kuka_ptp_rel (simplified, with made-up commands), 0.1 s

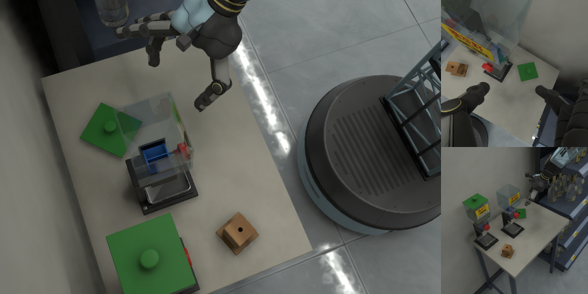R joints -1 31 -22 109 63 29 -7, 785 -144 284, 49 13 -86, 43 -90 11, 95, tips 0 -64 176, 30 124 157, 0 54 178, -30 124 157. Torso joints 583. Camera 926 232 1075, -19 -27 -94, -92 39 8

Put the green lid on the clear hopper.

PTP_REL {A1 2.64, A2 2.29, A3 1.95, A4 -1.16, A5 2.97, A6 0.50, A7 -3.78}
GRIP(76.6)
SET_thumb({thumb_x 0.0, thumb_y 2.5, thumb_z 0.0})
SET_middle({middle_x 0.0, middle_y -3.3, middle_z 0.0})
